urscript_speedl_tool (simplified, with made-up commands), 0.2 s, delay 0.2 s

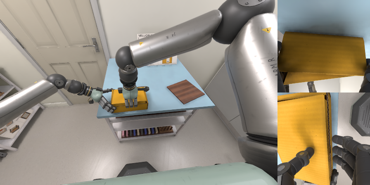R -45 450 350, -2 99 16, 13 16 -98, 35, tips 0 -28 145, 23 25 146, 0 24 146, -23 25 146. L -169 501 399, 78 62 11, -14 0 99, 126, tips 0 87 138, 23 -83 141, 0 -88 138, -23 -84 140. Base. Head -6 47. Camera 549, 0 73 68, 100 0 0

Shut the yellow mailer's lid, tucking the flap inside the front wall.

right: speedl(in_tool([0.000, 0.000, 0.000, -0.02, -0.01, 0.00]), a=5)
right: rq_move(185)
right: set_thumb([0.000, 0.005, 0.002])
right: set_index([0.000, 0.000, 0.000])
right: set_middle([0.000, 0.000, 0.000])
right: set_ring([0.000, 0.000, 0.000])
left: speedl(in_tool([0.000, 0.000, 0.000, 0.00, 0.00, 0.00]), a=5)
left: rq_move(0)
left: set_thumb([0.000, 0.004, -0.007])
left: set_index([0.000, 0.000, 0.000])
left: set_middle([0.000, 0.000, 0.000])
left: set_ring([0.000, 0.000, 0.000])
set_base([0.000, 0.000, 0.00])
set_head([0.00, 0.00])
